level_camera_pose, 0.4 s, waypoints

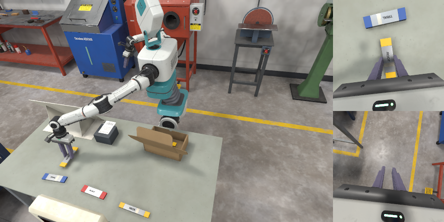R -437 918 1672, -36 93 9, 27 1 96, 26. L -695 1040 781, -5 98 -17, -97 0 25, 38. Base. Camera 1869, -5 67 74, 100 7 0
R391729668464593509527501596026 L326760445495598483403500525038 B500500500

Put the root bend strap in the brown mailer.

L327735445495598483403500525028
